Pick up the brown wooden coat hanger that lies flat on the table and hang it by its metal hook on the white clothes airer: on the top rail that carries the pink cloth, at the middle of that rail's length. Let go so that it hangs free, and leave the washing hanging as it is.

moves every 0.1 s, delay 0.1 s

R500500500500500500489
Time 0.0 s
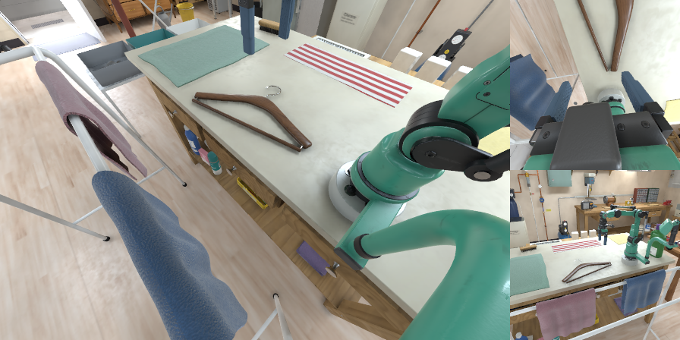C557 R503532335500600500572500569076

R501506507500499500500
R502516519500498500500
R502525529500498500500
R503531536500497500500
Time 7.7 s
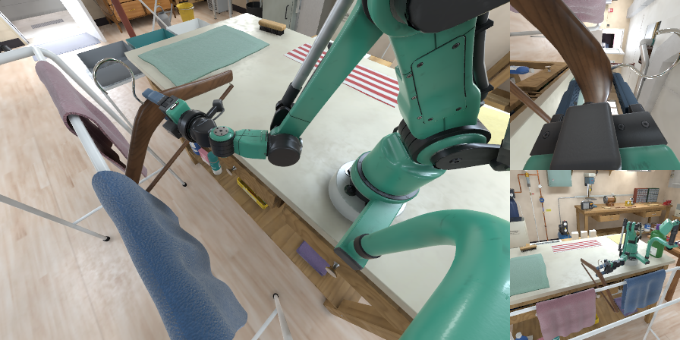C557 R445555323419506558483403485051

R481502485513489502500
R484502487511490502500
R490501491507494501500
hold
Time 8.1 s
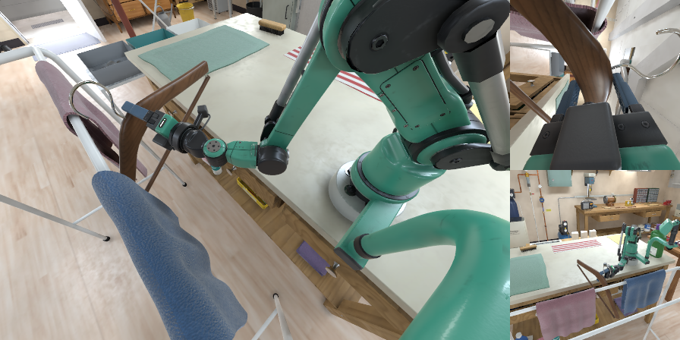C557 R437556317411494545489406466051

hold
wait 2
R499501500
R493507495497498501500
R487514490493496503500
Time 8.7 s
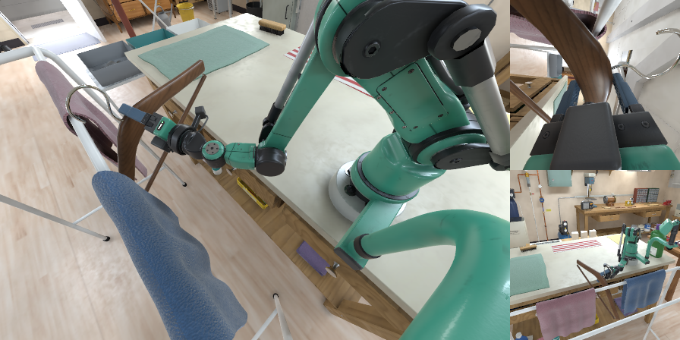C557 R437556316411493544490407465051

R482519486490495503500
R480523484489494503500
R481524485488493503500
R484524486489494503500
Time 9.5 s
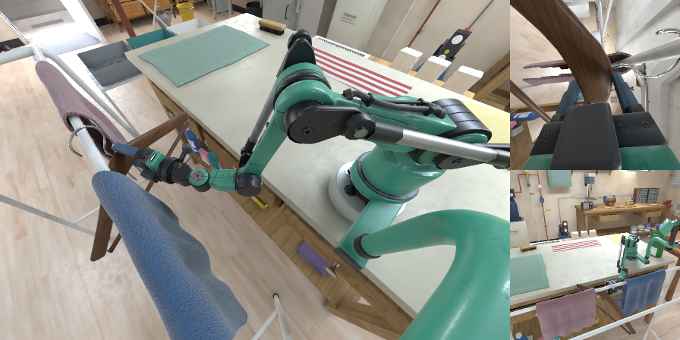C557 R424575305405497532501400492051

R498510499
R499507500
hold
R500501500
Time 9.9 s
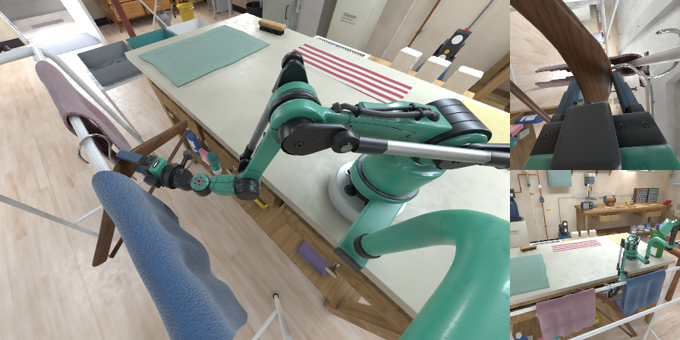C557 R423579305405497531501400494051

hold
hold
R500500500500500500514
hold
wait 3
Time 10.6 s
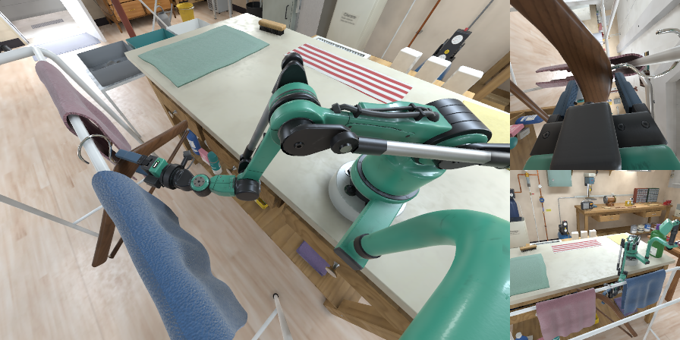C557 R423579305405497531501400495065

hold
R501500500500500498500
R504501499499499496500
R509501497498499492500
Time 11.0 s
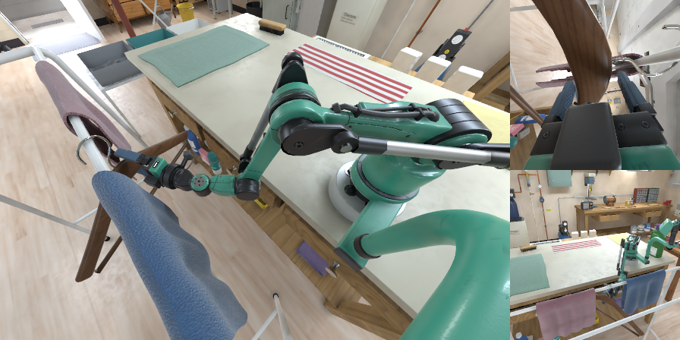C557 R423579305405498531500400495065

R514500495497498488500
R517500493496497485500
R518499492495497484500
R517498491496497483500
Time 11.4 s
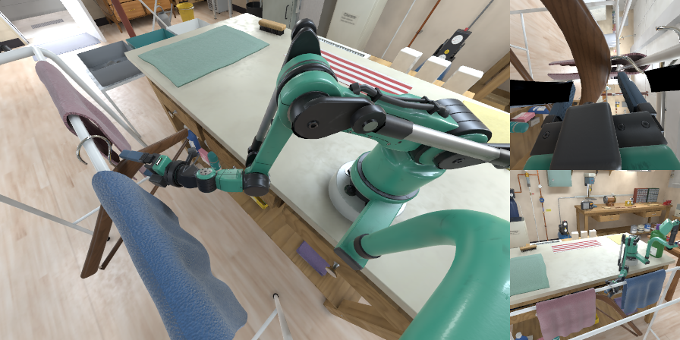C557 R429579303405514528485401499065

R517497490496497483500
R516496491496497484500
R516494491495498484500
R516493490495498483500
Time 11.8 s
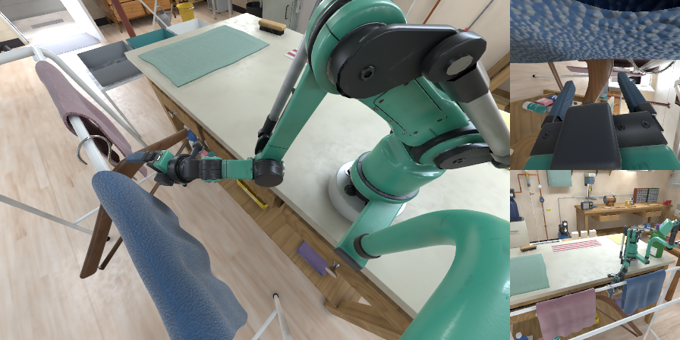C557 R436578299410538523462408503065

R514492490496497484500
R513492491496497486500
R511493493497498488500
R507495495498499492500
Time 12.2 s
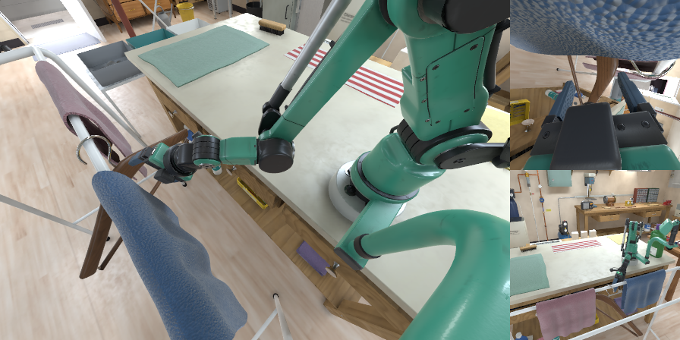C557 R442575295421559517441419507065

hold
hold
R499500500500500500500
hold
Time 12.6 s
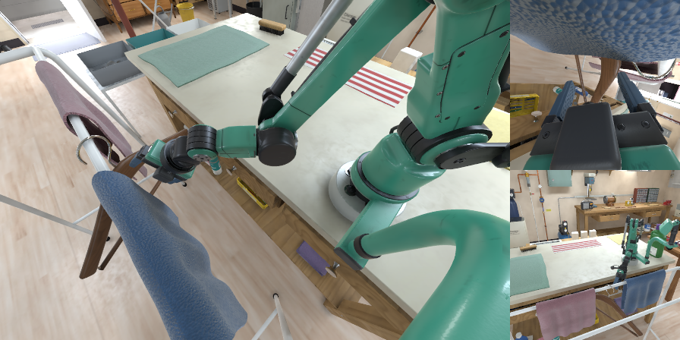C557 R444574294425565515435424508065

R500500500
hold
hold
hold
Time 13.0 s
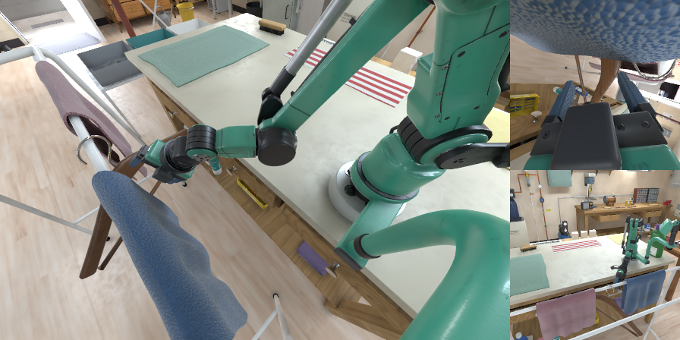C557 R444573294426565515435424508065

hold
hold
hold
hold
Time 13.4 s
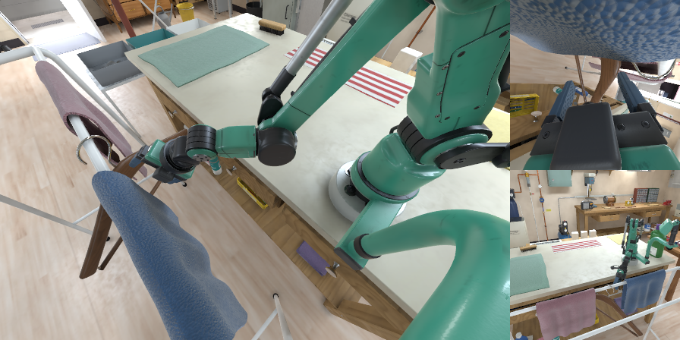C557 R444573294426565515435424508065

done
